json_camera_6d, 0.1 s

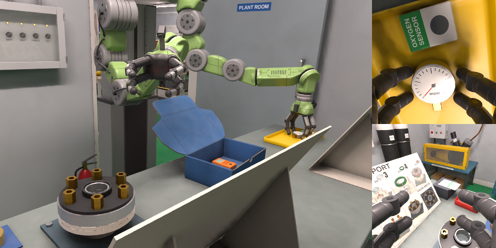R -72 -85 610, -14 50 -86, -99 -8 11, 60, tips 19 -38 147, 18 37 147, -18 37 146, -18 -38 146. L 496 42 1291, -5 96 27, 52 26 -82, 53, tips 18 35 147, 18 -34 146, -18 -34 147, -18 34 146. Base. Camera 1269, 5 -96 -27
{"right": {"position": [-0.072, -0.085, 0.610], "rotation": [0.015, -0.862, -0.506, -0.990, -0.083, 0.112], "gripper": 0.060, "thumb": [0.019, -0.038, 0.147], "index": [0.018, 0.037, 0.147], "middle": [-0.018, 0.037, 0.146], "ring": [-0.018, -0.038, 0.146]}, "left": {"position": [0.496, 0.042, 1.291], "rotation": [0.854, -0.101, 0.511, 0.519, 0.255, -0.816], "gripper": 0.053, "thumb": [0.018, 0.035, 0.147], "index": [0.018, -0.034, 0.146], "middle": [-0.018, -0.034, 0.147], "ring": [-0.018, 0.034, 0.146]}, "base": [0.000, 0.000, 0.000]}

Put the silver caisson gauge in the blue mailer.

{"right": {"position": [-0.072, -0.085, 0.610], "rotation": [0.015, -0.862, -0.506, -0.990, -0.083, 0.112], "gripper": 0.060, "thumb": [0.019, -0.038, 0.147], "index": [0.018, 0.037, 0.147], "middle": [-0.018, 0.037, 0.146], "ring": [-0.018, -0.037, 0.147]}, "left": {"position": [0.495, 0.042, 1.291], "rotation": [0.854, -0.101, 0.511, 0.519, 0.255, -0.816], "gripper": 0.044, "thumb": [0.018, 0.033, 0.147], "index": [0.018, -0.031, 0.146], "middle": [-0.018, -0.032, 0.147], "ring": [-0.018, 0.031, 0.146]}, "base": [0.000, 0.000, 0.000]}
